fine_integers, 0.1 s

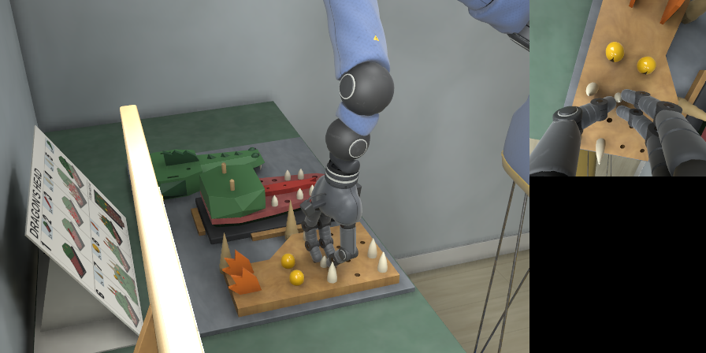R 633 92 56, 10 -8 -99, 42 -90 11, 3, tips 0 -14 176, 15 15 178, -15 9 178. Base. Camera 870 1090 809, -10 -87 -49, -99 13 -3
63300,9215,5624,29684,6588,1164,337,0,-1422,17646,1517,1475,17813,-1517,854,17817,0,0,0

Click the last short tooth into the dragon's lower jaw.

63333,9135,5406,29635,6554,1167,0,0,-711,17353,1517,560,17569,-1517,573,17560,16,-4,-1
